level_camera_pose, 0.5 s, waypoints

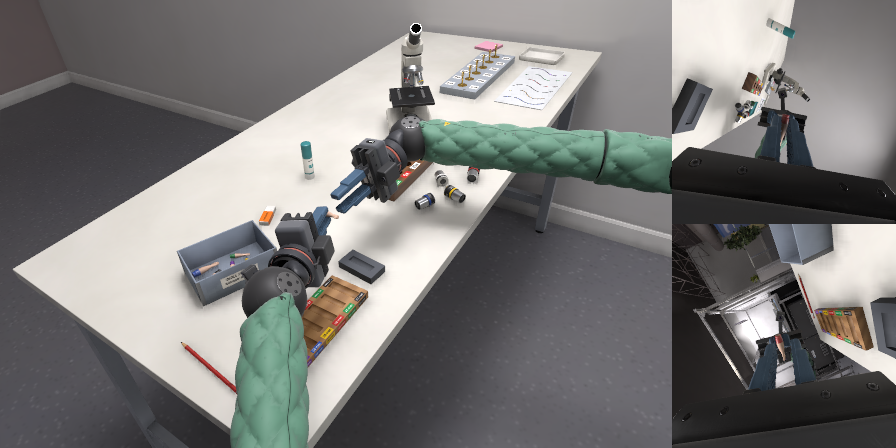R -29 493 708, -68 16 -72, 24 97 -1, 20. L -62 490 657, 28 7 96, -15 -98 12, 9. Camera 641, -5 61 79, 100 8 0
R493623427432516428524597499020 L484622414528507596485402512009

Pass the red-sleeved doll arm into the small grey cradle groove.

R490623425431510428520598494017 L486623413527502596479403508007
